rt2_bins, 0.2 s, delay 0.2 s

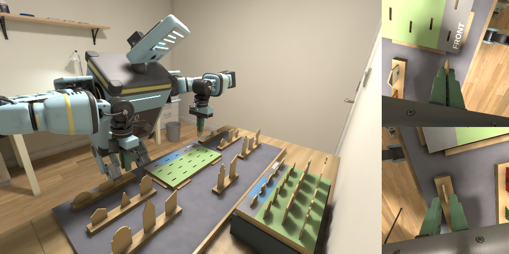R 354 -226 74, 0 0 -100, 100 1 0, 14. L 364 176 103, 0 0 -100, -100 -1 0, 2. Base. Camera 885 -500 444, -61 71 -36, 75 66 3

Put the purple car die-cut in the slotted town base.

0 128 128 128 128 128 128 222 137 93 126 128 128 128 255 128 128 128
